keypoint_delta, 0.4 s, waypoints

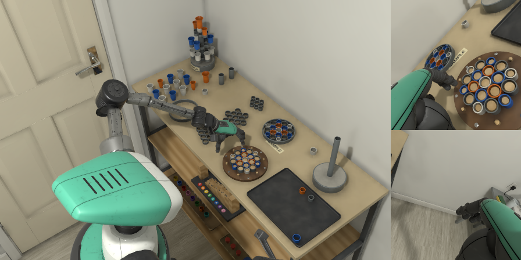R 188 1133 508, 0 100 0, 97 0 23, 96, tips 15 -12 123, 21 106 124, 4 106 125, -13 107 122, -28 104 102. L 33 1322 1196, 4 100 1, -94 4 -34, 92, tips 15 5 125, 23 -101 125, 6 -103 126, -10 -40 66, -22 -39 59. Base. Camera 1395, -6 71 70, 100 8 0

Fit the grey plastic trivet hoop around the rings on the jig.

R500500500 L465492536535499506460503494t500480500i500522500m500520500r500500500l500500500 B500500500
